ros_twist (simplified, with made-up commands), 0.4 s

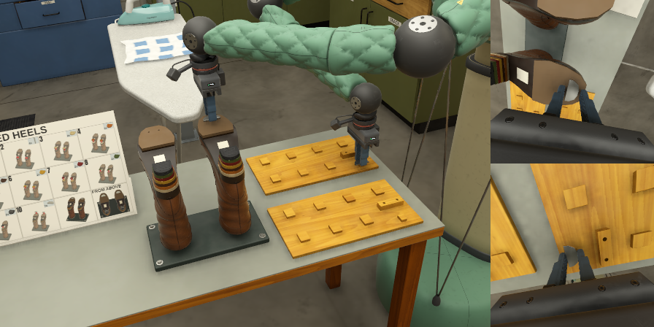R 399 -148 32, 0 0 -100, -34 -94 0, 21. L 814 -312 286, 0 0 -100, -34 -94 0, 29. Base. Camera 1377 656 886, -46 -68 -57, -80 60 -7

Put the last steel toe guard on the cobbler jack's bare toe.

right_twist: {linear: {x: 0.000, y: 0.000, z: 0.000}, angular: {x: 0.00, y: 0.00, z: 0.00}}
right_gripper: {position: 0.010}
left_twist: {linear: {x: 0.000, y: -0.002, z: 0.009}, angular: {x: 0.00, y: 0.00, z: 0.00}}
left_gripper: {position: 0.029}
cmd_vel: {linear: {x: 0.000, y: 0.000}, angular: {z: 0.000}}
